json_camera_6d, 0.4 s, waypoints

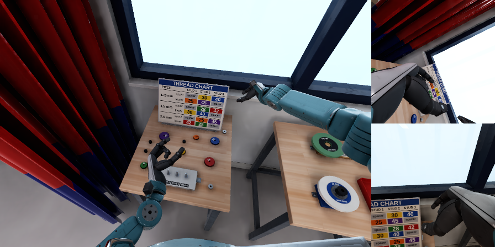R 255 -124 791, -54 20 82, 57 -63 53, 28, tips 15 17 124, 15 76 126, 6 43 74. L -41 75 599, 68 -66 31, 65 36 -67, 41, tips 15 -8 124, 15 -85 125, 6 -44 74. Base. Head -4 50. Camera 1580, 0 -64 -77
{"right": {"position": [0.255, -0.124, 0.791], "rotation": [-0.623, -0.749, -0.226, 0.567, -0.631, 0.529], "gripper": 0.028, "thumb": [0.015, 0.017, 0.124], "index": [0.015, 0.076, 0.126], "middle": [0.006, 0.043, 0.074]}, "left": {"position": [-0.041, 0.075, 0.599], "rotation": [-0.329, -0.660, -0.675, 0.651, 0.360, -0.669], "gripper": 0.041, "thumb": [0.015, -0.008, 0.124], "index": [0.015, -0.085, 0.125], "middle": [0.006, -0.044, 0.074]}, "base": [0.000, 0.000, 0.000], "head": [-0.069, 0.872]}

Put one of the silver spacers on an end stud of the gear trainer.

{"right": {"position": [0.255, -0.123, 0.791], "rotation": [-0.622, -0.750, -0.225, 0.567, -0.630, 0.531], "gripper": 0.028, "thumb": [0.015, 0.017, 0.124], "index": [0.015, 0.076, 0.125], "middle": [0.006, 0.043, 0.074]}, "left": {"position": [0.059, 0.048, 0.582], "rotation": [-0.066, -0.697, -0.714, 0.257, 0.680, -0.687], "gripper": 0.042, "thumb": [0.015, -0.009, 0.124], "index": [0.015, -0.086, 0.125], "middle": [0.006, -0.043, 0.075]}, "base": [0.000, 0.000, 0.000], "head": [-0.069, 0.872]}
